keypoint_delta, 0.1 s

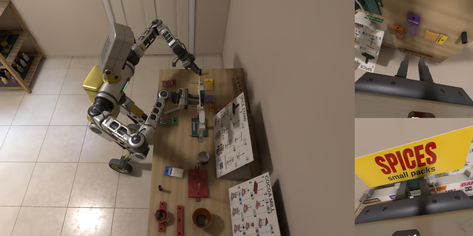R 89 1106 828, 98 18 -1, -1 1 -100, 25. L 84 1187 1128, 61 77 -19, 10 16 98, 26. Base. Camera 1402, -3 84 54, 100 4 0

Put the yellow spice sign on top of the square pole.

R497505500501499476501499526 L500500500 B500500500
